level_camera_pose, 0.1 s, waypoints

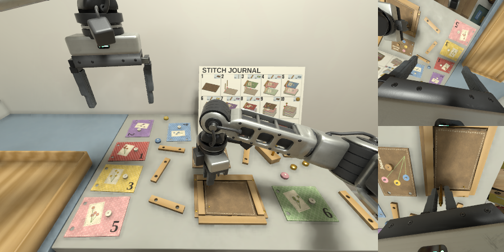R 57 400 302, 0 100 0, 25 0 -97, 18. L -144 156 319, 0 100 0, -99 0 -17, 110. Base. Head -10 36. Camera 452, 0 58 81, 100 0 0
R514600326500600500525500403018 L464539330500600500401500483110 B500500500 E500500

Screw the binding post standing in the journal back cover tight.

R514600326500600500555500417018
